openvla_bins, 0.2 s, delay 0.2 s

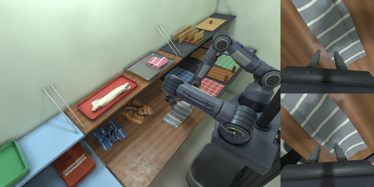R 398 80 1241, 2 74 68, -15 -67 73, 41. L 250 102 1237, 18 71 68, 15 66 -73, 40. Base. Camera 1013, -10 -72 -69

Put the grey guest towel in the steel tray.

124 132 125 130 142 146 94 132 125 131 128 144 141 92 128 128 128
